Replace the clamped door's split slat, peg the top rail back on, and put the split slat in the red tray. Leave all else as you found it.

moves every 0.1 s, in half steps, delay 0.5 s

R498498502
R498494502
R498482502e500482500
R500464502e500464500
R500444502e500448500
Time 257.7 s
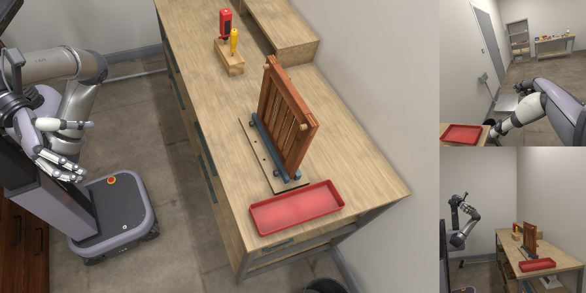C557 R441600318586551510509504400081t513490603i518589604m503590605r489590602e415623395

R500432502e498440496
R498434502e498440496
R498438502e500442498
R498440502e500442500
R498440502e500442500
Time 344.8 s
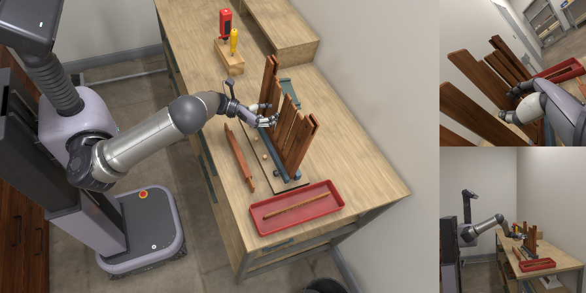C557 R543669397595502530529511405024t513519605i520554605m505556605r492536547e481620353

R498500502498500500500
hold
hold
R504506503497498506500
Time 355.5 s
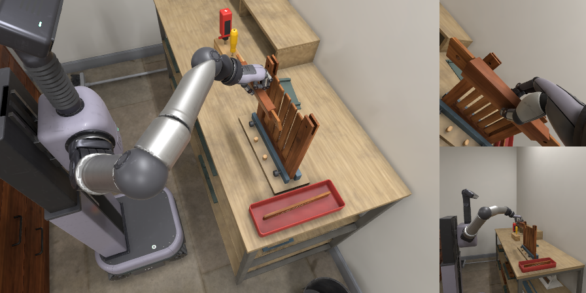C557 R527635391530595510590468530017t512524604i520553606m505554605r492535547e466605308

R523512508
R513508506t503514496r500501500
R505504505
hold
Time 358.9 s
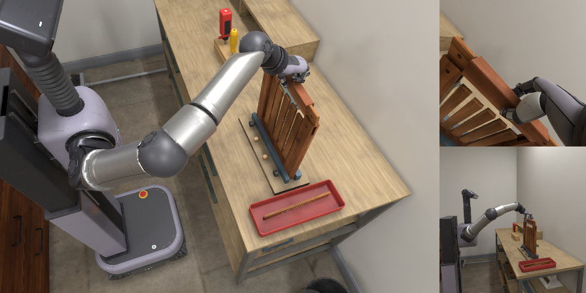C557 R548631391515598509594483530017t513524604i520553606m506554606r492536547e474608320

hold
hold
R495506503498502498500
R495514503496502497500
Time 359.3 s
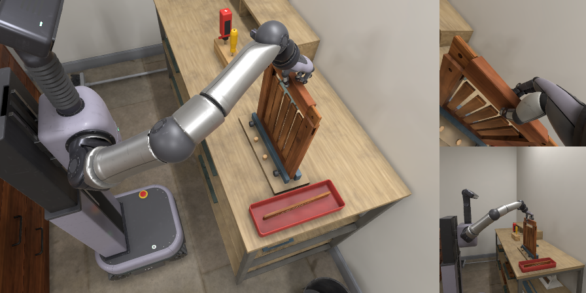C557 R549632391500600504595498531017t513524604i520553606m506554606r492536547e477610329

R495526503
R495536503498500500500
R497538504
R498534502
R498528502
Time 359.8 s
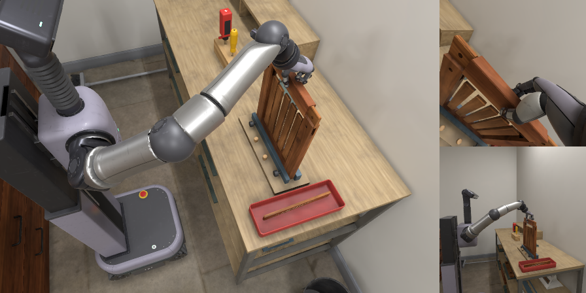C557 R549632391501600504595498531017t513524604i520553606m506554606r492536547e477610329

R498524502
hold
R498508502
hold
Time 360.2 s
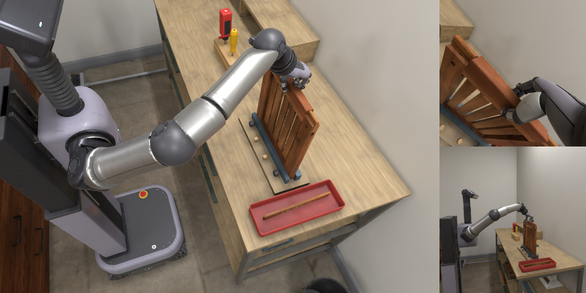C557 R549637391501600503595498530017t513524604i520553606m506554606r492536547e477610328

hold
Rt501507499i500496499m499497499
Rt500501500i500500501m500500501
Rt500499500i500502500m500502500
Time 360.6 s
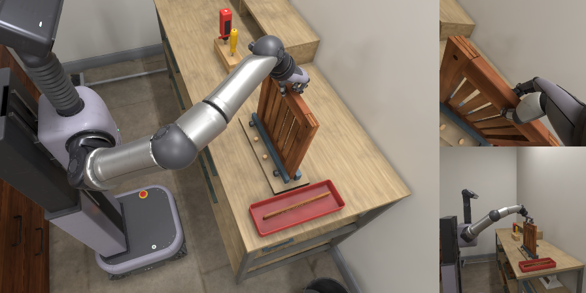C557 R549641391501600503595498530017t513524604i520553606m506554606r492536547e478611326

Rt500498500i499503500m500503500
R498502502t500496499i499504499m500504499
hold
Rt500498500
Rt501500500
R498484502t500501500
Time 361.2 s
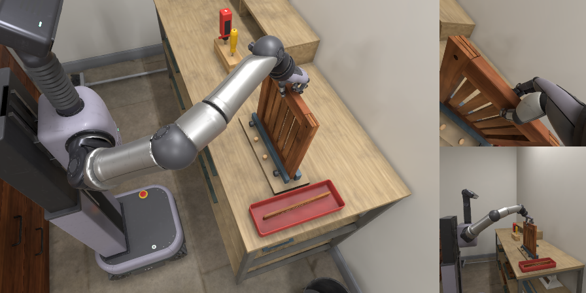C557 R549641391501600503595498530021t513522605i520555607m506555606r492536547e478611326

R496456501
R486432497501500496500i500502500m500501500r500499501
R467420492504500491500i501501500r500499504
R440434483506502481500m499500500r500499504
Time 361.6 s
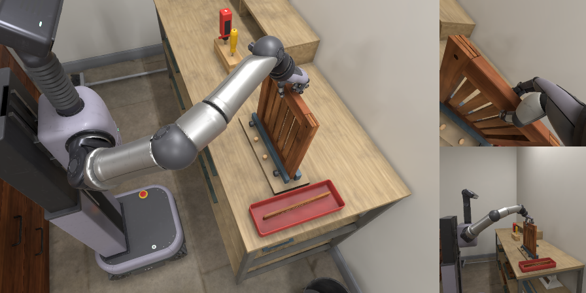C557 R549641391501600503595498530027t512519604i519558606m506559605r492536547e478611326

R413464474510506469500m500499500r500499505
R398508471512514466500r500499504
R400562479515528472500i500499500r500499504
R412608490515542483500
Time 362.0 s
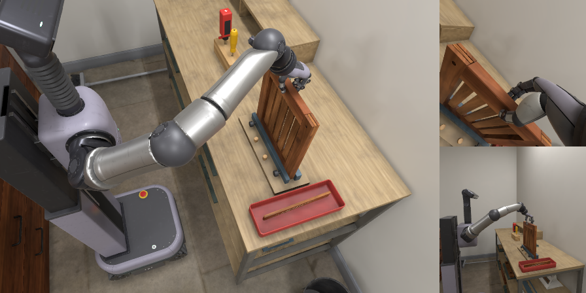C557 R548635391502600503595498530027t513519604i519559606m506559605r492536548e477610327

R428638503516554491500e493496495
R443652510515560497500
R461656515511562504500
R480658521508562512500
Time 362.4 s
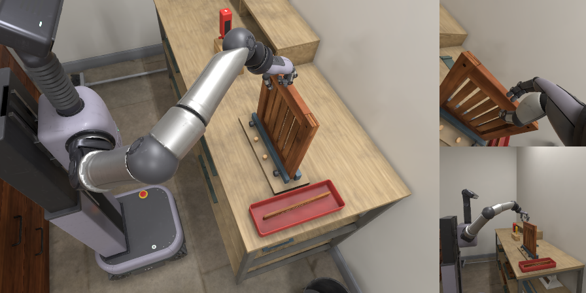C557 R536631387517598507595481525027t513520604i520559606m506559605r492534553e470605316

R505658529504562521500
R526654537501562527500
R543650543498560534500
R545642541496552534500
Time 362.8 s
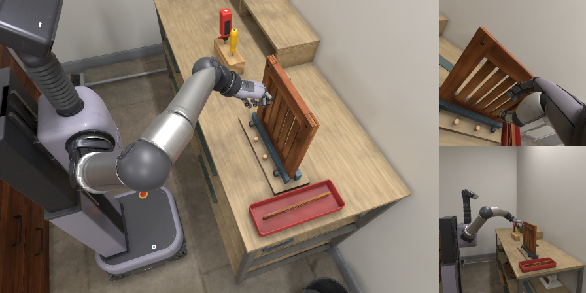C557 R526652387525596509597475496026t513520604i520559606m506559605r492534555e467604312

R538624534497540528500
R526604523496526520500
R514578513498516510500
R505560507
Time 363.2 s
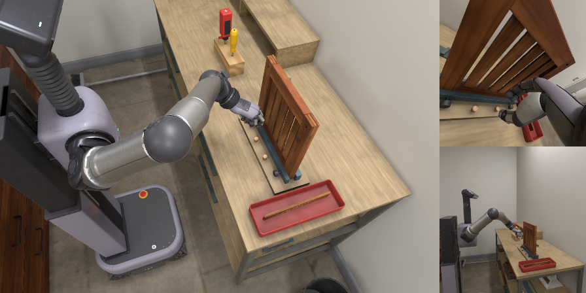C557 R527676391516599504592486463026t513520604i520558606m506559605r492534555e475608328

R502548502
R500538502
R500524502
R498512502
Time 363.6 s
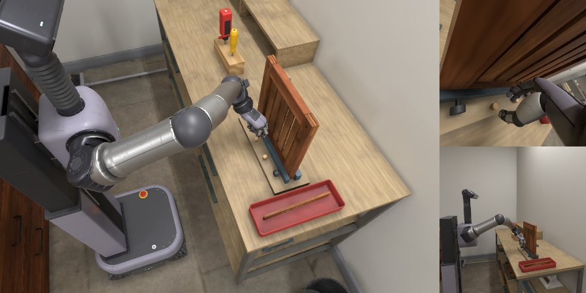C557 R532696396501600500583499444026t513520604i520558606m506559605r492534555e483621345

hold
hold
Ri500501500
Ri500501499
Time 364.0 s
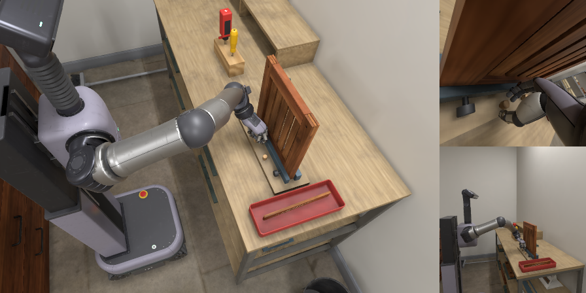C557 R533704396500600500581499442026t513520604i520558606m506559605r492534555e485626348

Ri500502499
hold
R500498498i501503500
R502498498
hold
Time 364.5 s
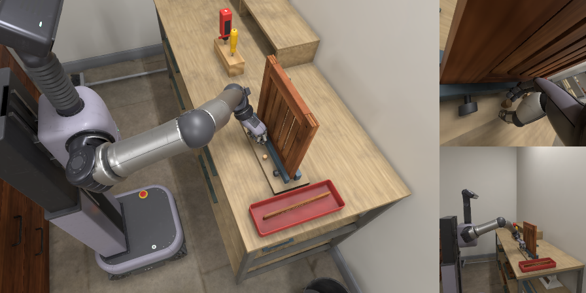C557 R533705397501600500581499442026t513520604i519557605m506559605r492534555e485627349

Ri501503501
hold
Ri501504501
Ri501504501
Rt500502501i501501501m500497500
Rt500504501i500497501m500495500
Rt500504500i500495500m500494500
Rt500506500i500493500m500494500
Rt500506500i500493500m500494500
Rt500505500i500494500m500494500
Ri500493500m500494500
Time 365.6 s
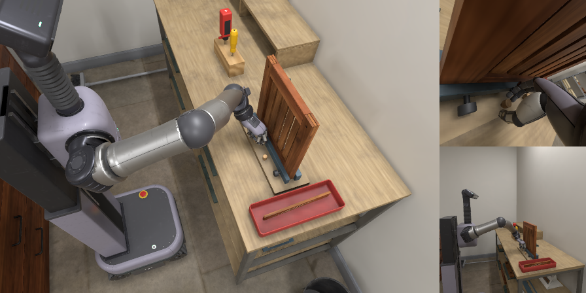C557 R533705396501600500581499442025t513520604i520558605m506558605r492534555e485627348

Rt500504499i500497499m500498499
Rt500509497i499496498m499497498r500500499
Rt501514496i498496498m499496497r500500497
Rt501514496i498494498m499494497
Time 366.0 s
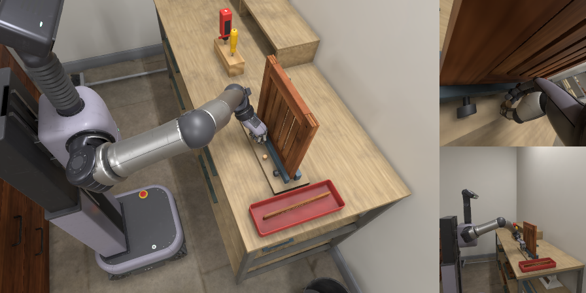C557 R533705396501600500581499442013t513526605i520551606m506551606r492534555e485627348

R498488502t501511497i499495498m500495498
R498476502t501508498r500500498
R498458500r500500498
R496446499r500500498
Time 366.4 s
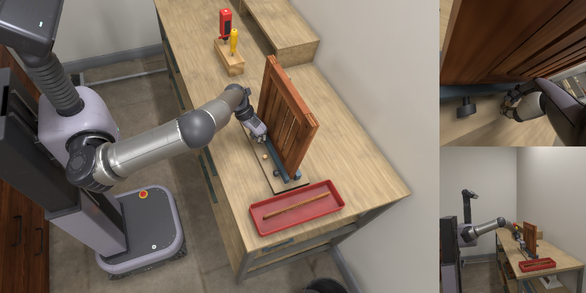C557 R533705396501600500581499442010t513526605i520548606m506549606r492534555e485627348

R487428502503500493500t501509497r500500498
R477412506508500481500
R459402511513500464500m500496498r500501498
R446400516518500446500
